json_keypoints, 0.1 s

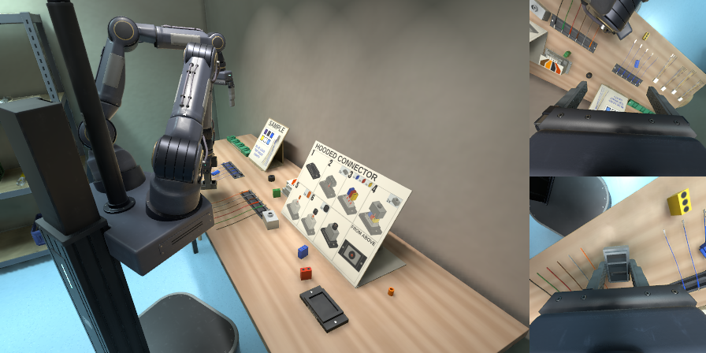R 373 50 62, 0 0 -100, 77 63 0, 41. L 510 64 370, 0 0 -100, 0 100 0, 110. Base. Camera -399 -830 669, 71 54 -46, 59 -81 -4
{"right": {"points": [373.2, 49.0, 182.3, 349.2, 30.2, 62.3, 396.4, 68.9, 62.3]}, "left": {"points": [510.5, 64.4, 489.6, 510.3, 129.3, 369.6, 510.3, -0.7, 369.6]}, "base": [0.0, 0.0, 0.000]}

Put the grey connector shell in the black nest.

{"right": {"points": [360.2, -3.1, 190.7, 338.3, -16.7, 70.8, 380.5, 12.2, 70.7]}, "left": {"points": [510.5, 63.8, 489.6, 510.5, 128.9, 369.7, 510.5, -1.1, 369.5]}, "base": [-0.3, 0.0, 0.000]}
